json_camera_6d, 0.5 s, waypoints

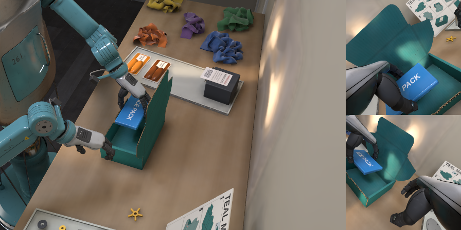R -231 111 1091, -5 53 85, 99 11 -1, 59, tips 15 9 124, 21 84 126, 4 84 125. L -134 -19 1254, -9 72 68, -95 -27 17, 75, tips 15 -4 124, 21 -94 126, 4 -94 125. Base. Camera 1883, 7 -69 -72
{"right": {"position": [-0.231, 0.111, 1.091], "rotation": [0.099, -0.842, 0.530, 0.994, 0.109, -0.012], "gripper": 0.059, "thumb": [0.015, 0.009, 0.124], "index": [0.021, 0.084, 0.126], "middle": [0.004, 0.084, 0.125]}, "left": {"position": [-0.134, -0.019, 1.254], "rotation": [-0.307, 0.634, -0.710, -0.947, -0.274, 0.166], "gripper": 0.075, "thumb": [0.015, -0.004, 0.124], "index": [0.021, -0.094, 0.126], "middle": [0.004, -0.094, 0.125]}, "base": [0.000, 0.000, 0.000]}

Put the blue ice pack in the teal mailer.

{"right": {"position": [-0.231, 0.111, 1.091], "rotation": [0.099, -0.843, 0.529, 0.994, 0.109, -0.012], "gripper": 0.060, "thumb": [0.016, 0.009, 0.124], "index": [0.021, 0.084, 0.126], "middle": [0.004, 0.084, 0.125]}, "left": {"position": [-0.139, 0.059, 1.296], "rotation": [-0.294, 0.631, -0.718, -0.952, -0.261, 0.161], "gripper": 0.060, "thumb": [0.016, -0.024, 0.123], "index": [0.020, -0.082, 0.126], "middle": [0.005, -0.086, 0.125]}, "base": [0.000, 0.000, 0.000]}
